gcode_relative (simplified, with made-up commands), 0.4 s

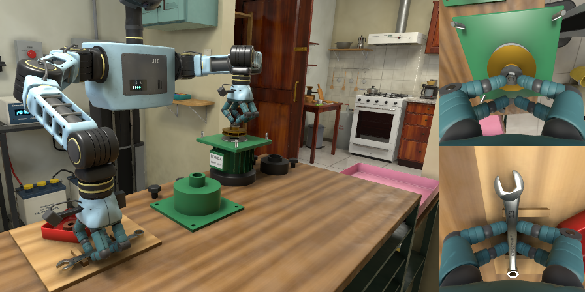R 565 -445 885, 0 0 -100, -100 6 0, 9, tips 19 -13 108, 19 13 109, -19 13 109, -19 -12 109. L 468 107 1061, 0 -1 -100, -99 16 0, 13, tips 18 14 108, 19 -14 107, -19 -11 108, -19 11 108. Base. Camera 1072 -701 1253, -63 74 -25, 76 65 3

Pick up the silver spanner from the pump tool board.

T1 G91 G1 X0.3 Y0.1 Z3.6 A0.0 B0.0 C0.0 S0.0
T1 M100 (thumb) 0.0 3.3 -2.8
T1 M100 (index) 0.0 -5.2 -6.3
T1 M100 (middle) 0.0 -5.7 -6.2
T1 M100 (ring) 0.0 5.9 -4.5
T2 G91 G1 X-13.6 Y-8.3 Z-0.4 A0.4 B0.3 C51.2 S12.9
T2 M100 (index) 0.0 -1.1 0.8
T2 M100 (middle) 0.0 -1.1 0.1
T2 M100 (ring) 0.0 0.3 1.1
